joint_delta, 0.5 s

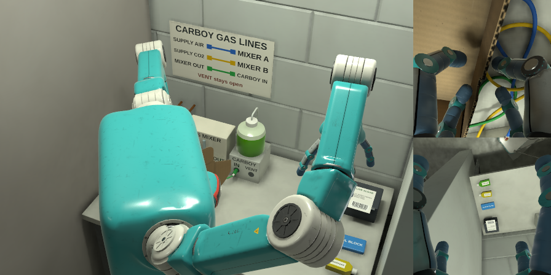R joints 127 63 -75 86 131 -116 -28, 362 -211 708, 0 0 -100, 0 100 0, 126, tips 0 -73 123, 72 0 123, 0 72 123, -72 0 123. L joints 12 93 -94 120 17 -28 71, 71 489 53, -1 0 -100, -99 12 1, 34, tips 0 23 123, 30 0 123, 0 -24 122, -31 0 123. Torso joints 629. Base. Camera -12 -948 1426, 12 77 -63, 99 -16 -2

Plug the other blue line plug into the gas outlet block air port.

L514579499578527497475510t500503500i500500500m500493502r500500500 B500500500
